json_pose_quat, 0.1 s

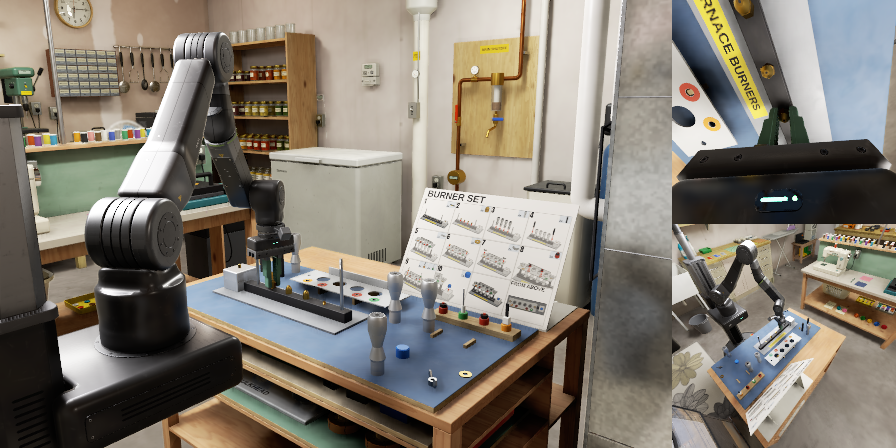R 516 208 62, 0 0 -100, -98 20 0, 14. Base. Camera -365 -853 524, 71 67 -22, 68 -73 -2
{"arm": {"position": [0.516, 0.208, 0.062], "rotation": [0.002, 0.634, -0.773, -0.001], "gripper": 0.014}, "base": [0.000, 0.000, 0.000]}

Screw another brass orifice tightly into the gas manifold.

{"arm": {"position": [0.517, 0.208, 0.061], "rotation": [0.000, 0.618, -0.786, -0.002], "gripper": 0.010}}
